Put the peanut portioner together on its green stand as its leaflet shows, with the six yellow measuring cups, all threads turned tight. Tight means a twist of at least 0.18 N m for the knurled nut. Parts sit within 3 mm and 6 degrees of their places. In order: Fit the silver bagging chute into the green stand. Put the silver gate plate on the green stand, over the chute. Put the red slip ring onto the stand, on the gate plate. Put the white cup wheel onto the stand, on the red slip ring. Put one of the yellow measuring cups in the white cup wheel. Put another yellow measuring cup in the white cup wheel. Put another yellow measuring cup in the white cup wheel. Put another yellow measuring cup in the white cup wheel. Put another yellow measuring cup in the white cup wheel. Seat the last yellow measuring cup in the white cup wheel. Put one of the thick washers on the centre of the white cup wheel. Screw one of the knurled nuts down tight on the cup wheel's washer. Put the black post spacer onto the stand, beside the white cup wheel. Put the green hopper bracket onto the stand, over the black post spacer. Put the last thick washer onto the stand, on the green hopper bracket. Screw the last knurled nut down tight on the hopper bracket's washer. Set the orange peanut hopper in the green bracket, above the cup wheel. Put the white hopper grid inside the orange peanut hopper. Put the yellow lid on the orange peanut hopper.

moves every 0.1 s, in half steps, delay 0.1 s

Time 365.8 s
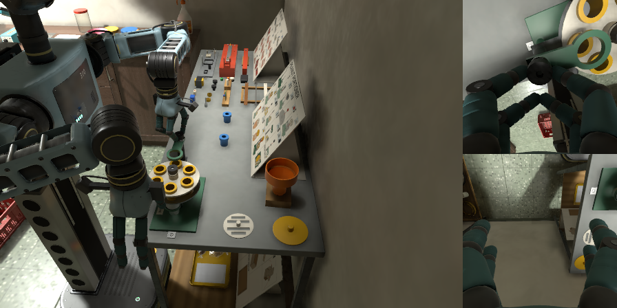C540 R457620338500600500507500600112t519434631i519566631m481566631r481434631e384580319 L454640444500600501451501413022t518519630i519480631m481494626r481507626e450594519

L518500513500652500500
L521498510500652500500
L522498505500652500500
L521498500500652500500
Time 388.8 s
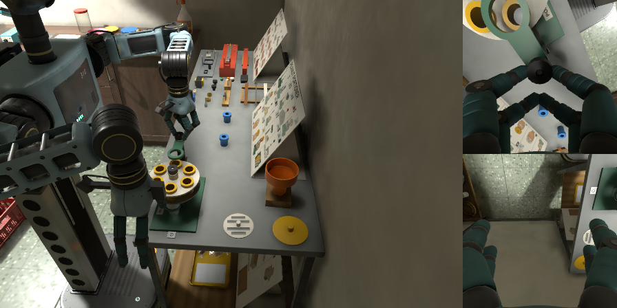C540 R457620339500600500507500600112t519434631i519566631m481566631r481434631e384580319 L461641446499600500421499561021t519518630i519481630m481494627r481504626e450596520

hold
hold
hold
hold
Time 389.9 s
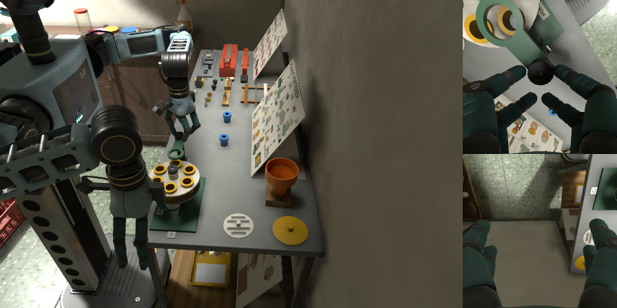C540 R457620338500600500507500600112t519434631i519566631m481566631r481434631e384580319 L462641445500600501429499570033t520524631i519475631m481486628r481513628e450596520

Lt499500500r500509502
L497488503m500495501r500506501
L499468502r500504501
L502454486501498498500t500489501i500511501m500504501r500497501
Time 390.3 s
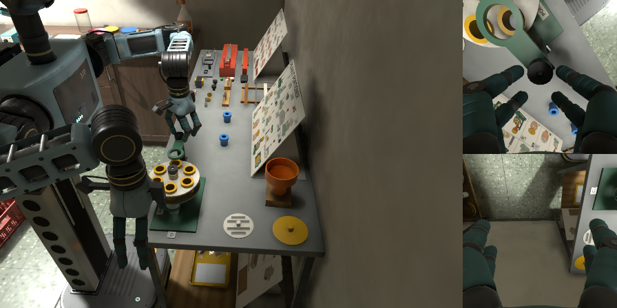C540 R457620338500600500507500600112t519434631i519566631m481566631r481434631e384580319 L461640445500600501429499570036t519526631i519474631m481476631r481524630e450596520

L510450458503492497500t500490500i500510500m500504500
L520464428507486492500t500495500i500505500m500505500
L527486402509482489500t500497500i500504500m500505500r500495500
L533508386512478489500m500505500r500495500
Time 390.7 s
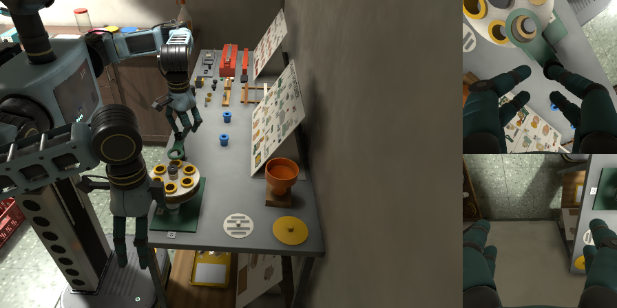C540 R457620338500600500507500600112t519434631i519566631m481566631r481434631e384580319 L464633438501600503425499567019t519517631i519482631m481480631r481520631e451592513

L533520378510478488500t500497499i500505499m500503499r500496499
L534528381510478488500t500492497i500512496m500510496r500489496
L531532387510478488500t500501500i500499500m500501500r500499500
L524534407509482489500t500502501i500497501r500501501
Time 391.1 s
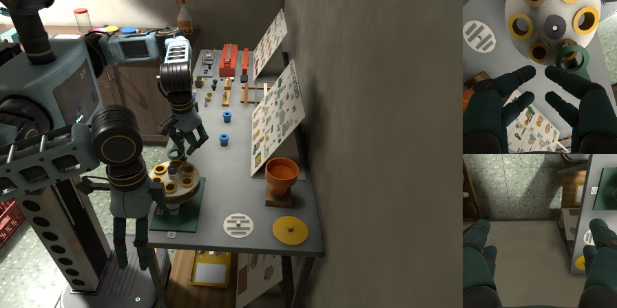C540 R457620338500600500507500600112t519434631i519566631m481566631r481434631e384580319 L470636419505599511418498557006t519512630i519490629m481487629r481513629e451590491

L516538435506488490500
L509532462
L505522485500496494500
hold
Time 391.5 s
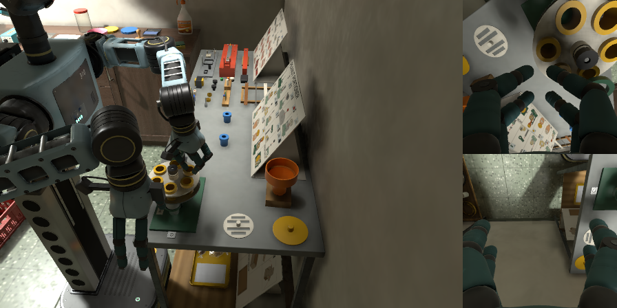C540 R457620338500600500507500600112t519434631i519566631m481566631r481434631e384579319 L473642409508598515414499551014t519515631i519485631m481485631r481515631e446591475

hold
hold
hold
hold
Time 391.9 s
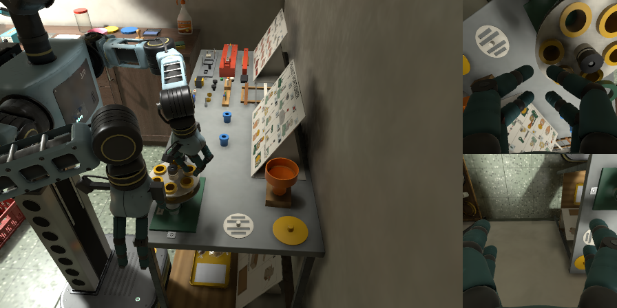C540 R457620338500600500507500600112t519434631i519566631m481566631r481434631e384579319 L473643408509599515414500551014t519515631i519485631m481485631r481515631e446592474

hold
L497516503500502500500
L496532502500504500500
L497544500
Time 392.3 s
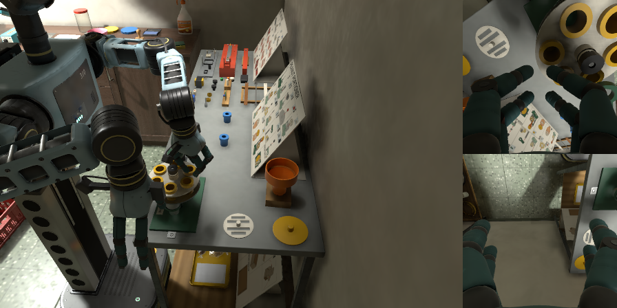C540 R457620338500600500507500600112t519434631i519566631m481566631r481434631e384579319 L473644408509599515414500551014t519515631i519485631m481485631r481515631e446592474

L497544500500504500500
L497538500
L496530502
L496524502
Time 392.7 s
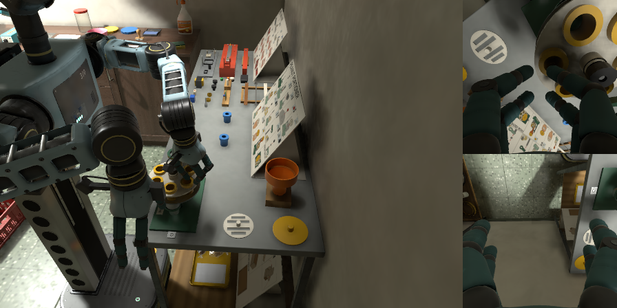C540 R457620338500600500507500600112t519434631i519566631m481566631r481434631e384579319 L473651408509598515415500553014t519515631i519485631m481485631r481515631e446595474

L496520502
hold
L497506503
hold
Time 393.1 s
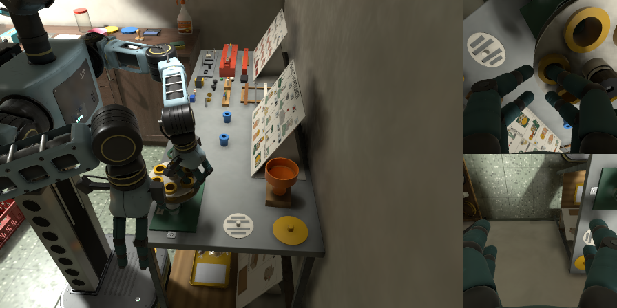C540 R457620338500600500507500600112t519434631i519566631m481566631r481434631e384579319 L473654408509599515415500553014t519515631i519485631m481485631r481515631e446597474

Lt500495500i500505500m500504500r500495500
hold
Lt500495500i500505500m500504500r500495500
Lt500495500i500505500m500504500r500495500
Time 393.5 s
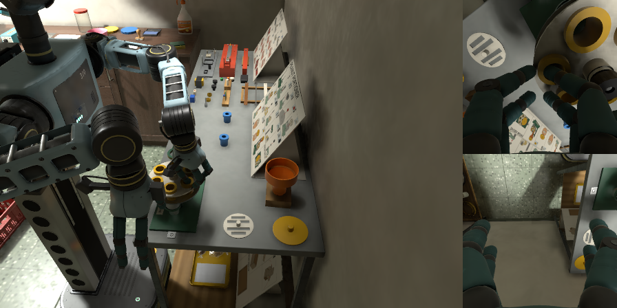C540 R457620338500600500507500600112t519434631i519566631m481566631r481434631e384579319 L473654408509599515415500553006t519511631i519489631m481488631r481512631e446597474

Lt500495500i500505500m500504500r500495500
Lt500501500i500501500m500504500r500495500
Lt500501499i500500499m500504500r500496500
Lm500504500
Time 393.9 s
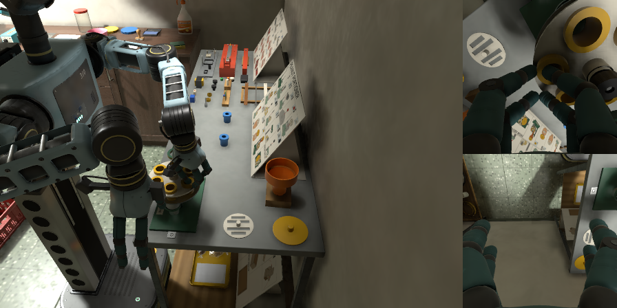C540 R457620338500600500507500600112t519434631i519566631m481566631r481434631e384579319 L473654408509599515415500553004t519510632i519490632m481492631r481507631e446597474

Lt500494499i500507498m500503499r500496498
Lt500491498i500512496m500508496r500491496
L497498503500502500500t500489496i500516493m500512493r500487493
L496498499500508500500m500511494
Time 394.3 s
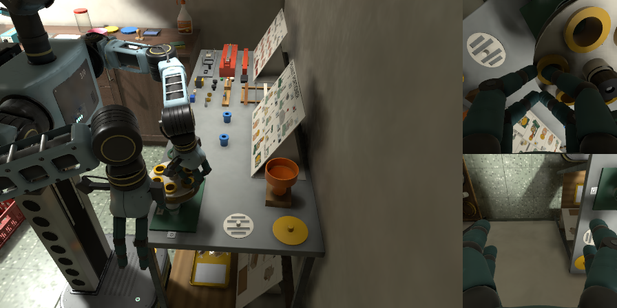C540 R457620338500600500507500600112t519434631i519566631m481566631r481434631e384579319 L473654408509599515415500553002t519508632i519491632m481493631r481506631e446597474

L495500496500512500500
L495500496500512500500
Lt500491496
hold
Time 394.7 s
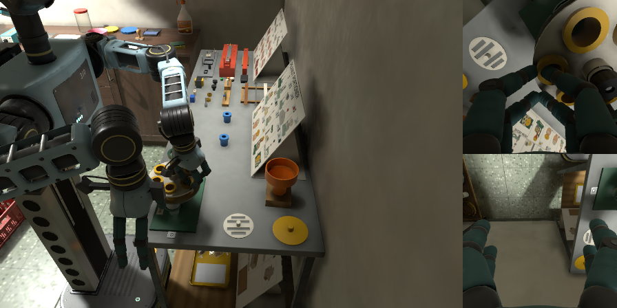C540 R457620338500600500507500600112t519434631i519566631m481566631r481434631e384579319 L472654407510598514418500557000t519508631i519491631m481493630r481505630e446597473

hold
hold
R489520504 Lt500495498i500508497m500506497r500494497
R478546505 L497494503t500501500i500501500m500500501r500501500
R462580504 L497476503t500502500i500498500m500498500r500502500
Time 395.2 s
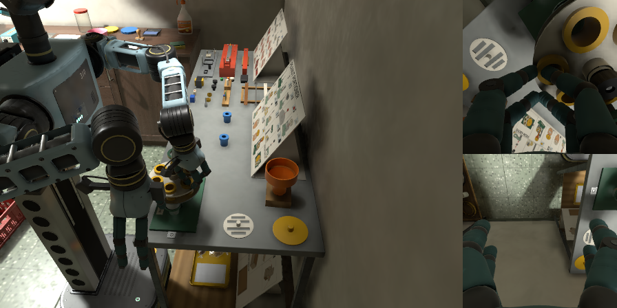C540 R457621338500600500507500600112t519434631i519566631m481566631r481434631e384580319 L472654407510599514419500558001t519508631i519491632m481493630r481505631e446597473

R454606505 L498452506500494500500t500504500i500496500m500496500r500504500
R447622507 L498434527500470500500t500507500i500493500m500494500r500508500
R445624508 L498430548499446502500i500495499m500494500r500508500
R458592509 L498448548499450502500t500503499
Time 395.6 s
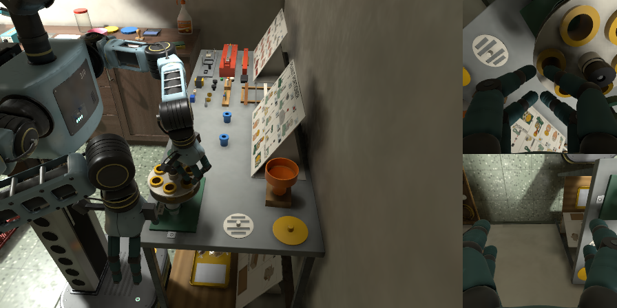C540 R451635338500600500507500600112t519434631i519566631m481566631r481434631e379597316 L472649408509599514416500555010t519513632i519487632m481489631r481509631e446594474

Re487586512 L498470536499466502500
R491520508t500504500i500496500m500496500r500504500e502548510 L499486520500480500500
R516514527500498497500t500506502i500491503m500491503r500509503e521510503 L497488534500462500500m500499500
R538518551499496492500t500502500i500497500m500497500r500503500e538482499 L497484558497432500500
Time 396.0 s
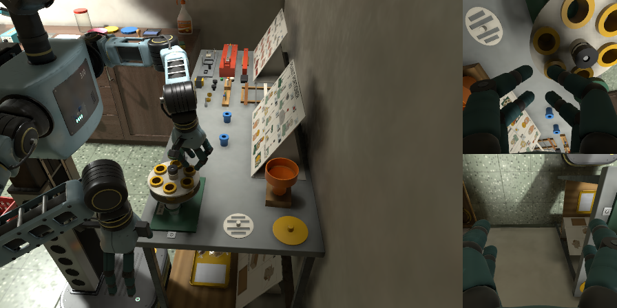C540 R446647339500600500507500600112t519435631i519565631m481565631r481435631e376615317 L472642414506599515406500535016t519516631i519484631m481485631r481515631e448592479

R559516569499494489500t500506501i500491502m500491502r500509502e561494502 L499478581497410500500i500501500
R571508583499494486500t500499499i500502499m500502499r500498499e582526515 L500476592497402500500e518488584
R583498590500492484500t500504501i500494501m500494501r500506501e603560533 L499476594497398500500e509472587
R595494598500490484500t500497499i500504498m500504498r500496498e619568549 L497476595497392500500e506470595
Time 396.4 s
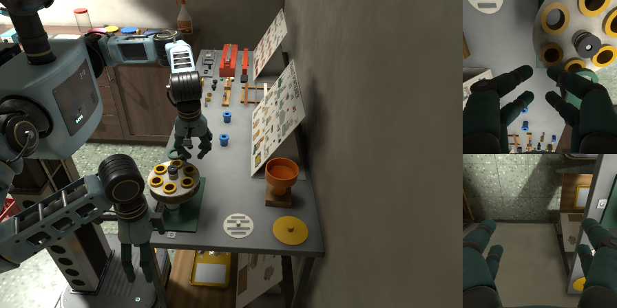C540 R454650348504600500504500600101t519441632i519558633m481558633r481442633e384616318 L472639424500599515400501496015t519516631i519484631m481485631r481515631e451591489

R601492603500490482500e625564563 L496476600497386500500
R606490610500490482500 L495476607497382500500
R606490613499490480500 L497478611498378499500
R606490613500490479500 L496480612498378499500
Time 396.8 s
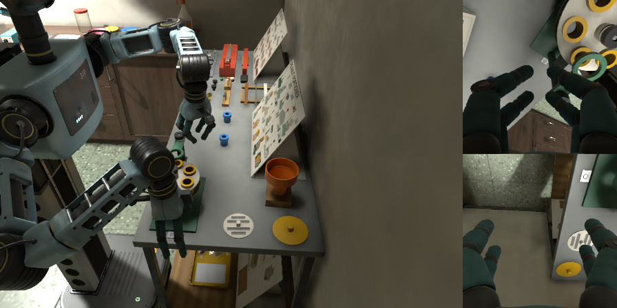C540 R467649360511599500500500600106t519439631i519560631m481560631r481440631e403626326 L472636436494599511415501447015t519516631i519485631m481485631r481515631e451587506

R606490610500490479500 L495482610498378499500
R606492610501490480500 L494482608498378499500
R607492608501490480500 L494484608500378497500e456490610
R606492610501490480500 L494484608501378498500e450492604
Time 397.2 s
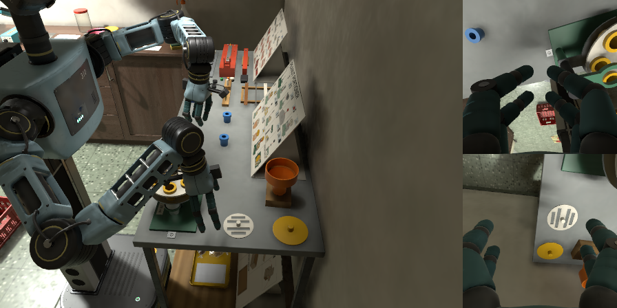C540 R487648379522598501494500600108t519438631i519562631m481562631r481438631e419629339 L472633455490599503474500404015t519516631i519485631m481485631r481515631e447586524

R606492610503490479500 L494484608501378498500e445488595
R606492607503490479500 L495484607501378498500
R606494607503490479500 L495484607503378497500
R606494604503490479500 L495484607504378498500
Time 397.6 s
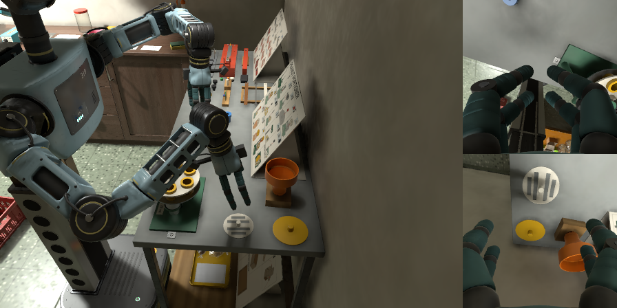C540 R504647396530595504488500599108t519438631i519562631m481562631r481438631e431627353 L471630472492600496538499408015t519516631i519485631m481485631r481515631e439584540

R606494604504490480500 L495482607504378498500
R601496600503492481500 L494484605506378500500
R591504591503492481500 L495484604506378500500
R568516569 L495484604504378501500
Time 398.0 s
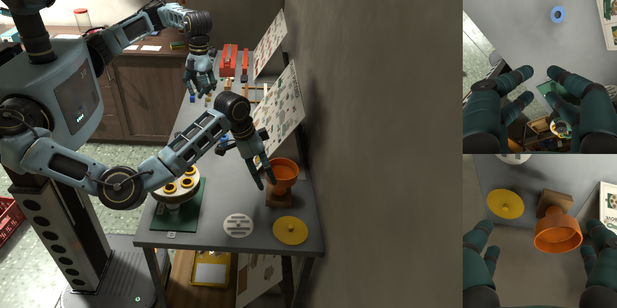C540 R521647413538592507483500599108t519438631i519562631m481562631r481438631e440621369 L471628488497600494587500451015t519516631i519485631m481485631r481515631e428585553

R543524542502496489500 L495482604504378501500
R521520521 L495482604504378501500
L495484601506378502500e446510532
L495484601506378502500e451508526
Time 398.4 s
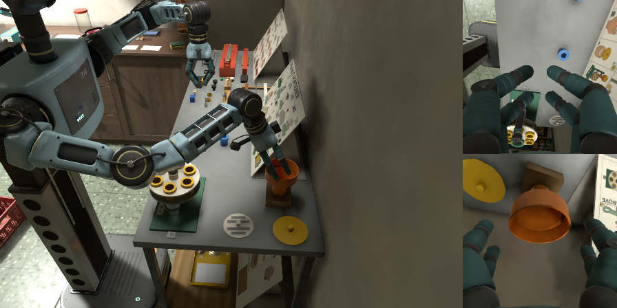C540 R530649422543590508480501598108t519438631i519562631m481562631r481438631e443618379 L471626505500600494599500515015t519516631i519485631m481485631r481515631e418588561

L496484602506378502500
R497500497 L497482605505378504500
L496484602505380504500
L496484594505388504500
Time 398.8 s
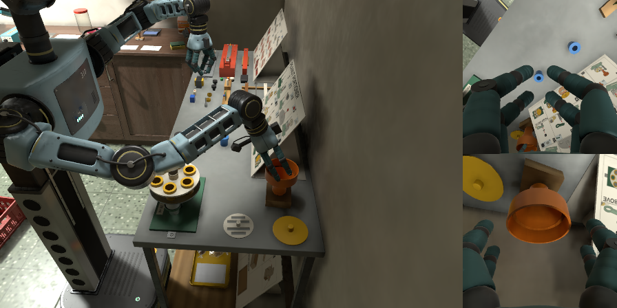C540 R531650423544589509480500598108t519438631i519562631m481562631r481438631e442618379 L471623521502600497569501573015t519516631i519485631m481485631r481515631e410590565

L496486581503402503500
L496488563503424503500
L496492544502446501500
L498494524502470501500
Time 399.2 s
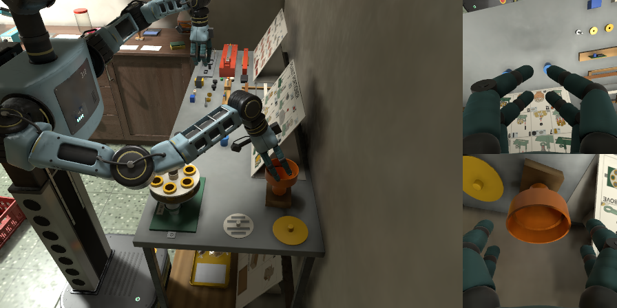C540 R531650423544589509480500598108t519438631i519562631m481562631r481438631e442619379 L470621535501600499520501598015t519516631i519485631m481485631r481515631e405592567

hold
hold
hold
hold
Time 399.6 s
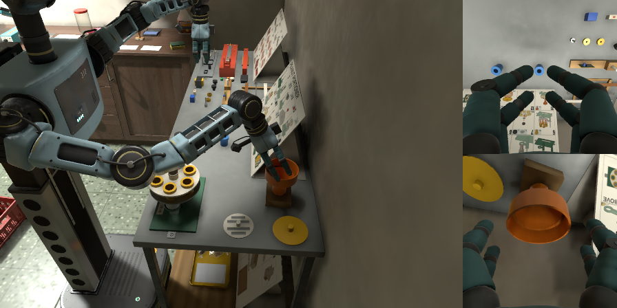C540 R531650423544589509480500598108t519438631i519562631m481562631r481438631e442619379 L470621539500600499507501600015t519516631i519485631m481485631r481515631e404592567

hold
hold
R497498497 L497498495
R497498495 L497498492
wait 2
